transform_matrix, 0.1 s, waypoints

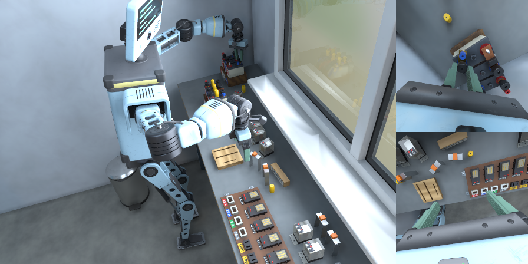R 332 -436 250, 0 1 -100, 0 -100 -1, 110. L 603 401 170, 0 0 -100, -68 73 0, 23. Base. Camera 96 -1275 1113, 7 76 -65, 96 -22 -15
right matrix: 1.000 0.000 0.002 0.332 0.000 -1.000 0.010 -0.436 0.002 -0.010 -1.000 0.250; gripper: 0.110
left matrix: -0.729 -0.684 0.003 0.603 -0.684 0.729 -0.003 0.401 0.000 -0.004 -1.000 0.170; gripper: 0.023
base: 0.000 0.000 0.000

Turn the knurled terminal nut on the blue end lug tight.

right matrix: 1.000 -0.001 0.001 0.333 -0.001 -1.000 0.000 -0.436 0.001 0.000 -1.000 0.250
left matrix: -0.998 -0.062 -0.002 0.604 -0.062 0.998 -0.004 0.402 0.002 -0.004 -1.000 0.170; gripper: 0.000
